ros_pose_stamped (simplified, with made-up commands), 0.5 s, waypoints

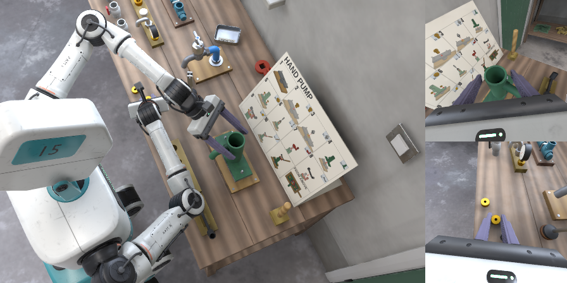R 393 308 22, 20 61 -77, 95 -31 0, 27. L 533 -58 178, 40 -65 -64, -85 -52 1, 84. Base. Camera 212 -410 1375, 20 31 -93, 85 -53 1
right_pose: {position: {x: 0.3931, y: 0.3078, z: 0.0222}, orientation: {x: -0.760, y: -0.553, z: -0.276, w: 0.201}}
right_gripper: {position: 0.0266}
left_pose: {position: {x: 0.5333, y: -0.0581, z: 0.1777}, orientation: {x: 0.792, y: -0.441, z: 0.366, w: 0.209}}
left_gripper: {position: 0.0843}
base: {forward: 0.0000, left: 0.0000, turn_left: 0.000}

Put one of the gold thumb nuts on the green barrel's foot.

right_pose: {position: {x: 0.3930, y: 0.3079, z: 0.0223}, orientation: {x: -0.759, y: -0.554, z: -0.277, w: 0.201}}
right_gripper: {position: 0.0170}
left_pose: {position: {x: 0.5108, y: 0.0074, z: 0.2386}, orientation: {x: 0.792, y: -0.441, z: 0.366, w: 0.209}}
